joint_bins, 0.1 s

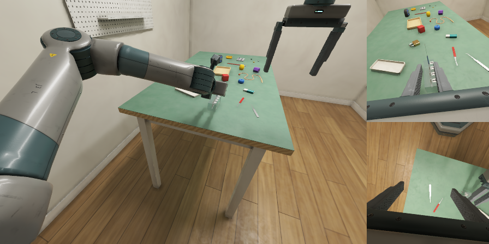R joints 130 18 -118 56 -52 101 -148, 697 -193 237, 0 0 -100, 0 100 0, 128. L joints 112 25 -110 106 -137 62 91, 781 40 95, 85 -15 -50, -18 -98 -2, 31. Torso joints 449. Camera 140 22 388, 77 20 -60, 25 -97 0

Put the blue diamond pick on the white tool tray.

128 128 128 128 128 128 128 255 128 128 128 128 128 128 128 61 128
